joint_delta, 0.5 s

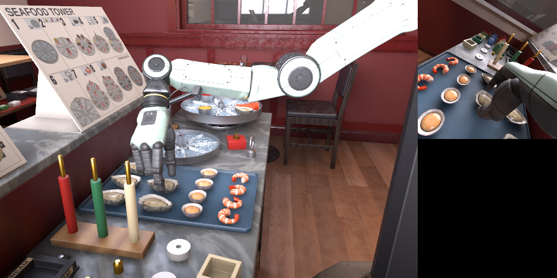R joints 32 48 49 39 -96 -70, 698 -219 41, -11 13 -99, 69 72 2, 33, tips 19 20 149, 19 92 150, 8 52 90, -13 49 80. Torso joints 603. Base. Camera 959 430 404, -47 -81 -36, -86 50 0

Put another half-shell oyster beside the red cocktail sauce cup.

R500499487499513493497t500503500i500497500m500500499r500500500 B500500500
